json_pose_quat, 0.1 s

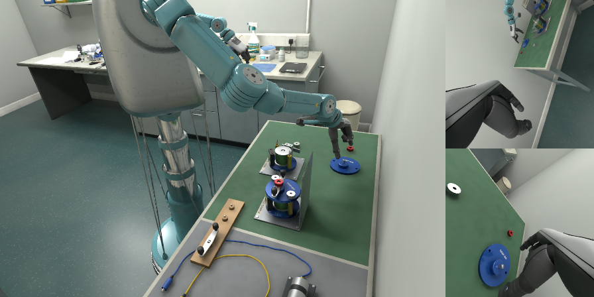R 522 -414 83, 15 -30 -94, 89 46 0, 58, tips 15 -3 124, 15 97 126, 7 44 74. L 459 298 210, 31 14 -94, -42 91 0, 11, tips 16 -28 124, 16 -65 125, 6 -43 74. Base. Camera -105 -1093 656, 24 81 -53, 94 -33 -9
{"right": {"position": [0.522, -0.414, 0.083], "rotation": [0.145, 0.513, 0.842, -0.087], "gripper": 0.058, "thumb": [0.015, -0.003, 0.124], "index": [0.015, 0.097, 0.126], "middle": [0.007, 0.044, 0.074]}, "left": {"position": [0.459, 0.298, 0.210], "rotation": [0.169, -0.212, 0.962, 0.038], "gripper": 0.011, "thumb": [0.016, -0.028, 0.124], "index": [0.016, -0.065, 0.125], "middle": [0.006, -0.043, 0.074]}, "base": [0.000, 0.000, 0.000]}

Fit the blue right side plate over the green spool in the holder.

{"right": {"position": [0.522, -0.414, 0.080], "thumb": [0.015, -0.002, 0.125], "middle": [0.007, 0.043, 0.073]}, "left": {"index": [0.015, -0.065, 0.125]}}
